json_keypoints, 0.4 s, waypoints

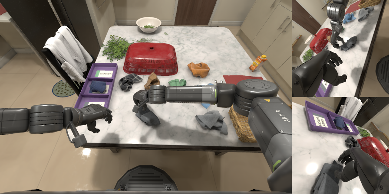R 462 30 44, 0 -1 -100, 76 65 0, 33, tips 15 23 124, 21 71 125, 4 71 125, -12 71 122, -28 73 109. L 302 180 146, 0 0 -100, -77 64 0, 40, tips 15 -19 124, 21 -74 125, 4 -74 125, -13 -75 121, -28 -77 110. Base. Head 0 52. Camera 77 2 644, 60 0 -80, 0 -100 0
{"right": {"points": [461.2, 31.0, 164.0, 441.3, 13.0, 44.1, 481.9, 47.2, 44.0], "thumb": [15.0, 22.8, 124.1], "index": [21.0, 71.1, 125.3], "middle": [4.0, 70.6, 125.4], "ring": [-12.2, 71.2, 121.6], "little": [-27.8, 73.4, 109.3]}, "left": {"points": [302.5, 180.3, 266.2, 279.1, 199.1, 146.2, 325.2, 160.7, 146.2], "thumb": [15.2, -19.1, 124.0], "index": [20.8, -74.4, 125.4], "middle": [4.3, -74.0, 125.0], "ring": [-12.6, -74.9, 121.4], "little": [-28.0, -76.9, 109.6]}, "base": [0.0, 0.0, 0.000], "head": [0.001, 0.906]}

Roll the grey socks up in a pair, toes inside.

{"right": {"points": [459.0, 28.5, 138.4, 437.8, 11.6, 18.5, 478.8, 45.7, 18.3], "thumb": [15.1, 22.2, 124.1], "index": [20.8, 71.4, 125.3], "middle": [3.9, 70.4, 125.4], "ring": [-12.2, 71.2, 121.7], "little": [-27.7, 73.3, 109.3]}, "left": {"points": [302.6, 180.2, 266.2, 279.4, 198.9, 146.2, 325.2, 160.8, 146.2], "thumb": [15.4, -19.0, 124.0], "index": [20.8, -74.6, 125.4], "middle": [4.3, -73.6, 125.0], "ring": [-12.7, -75.3, 121.4], "little": [-28.0, -77.3, 109.6]}, "base": [-0.2, 0.2, 0.000], "head": [-0.001, 0.904]}
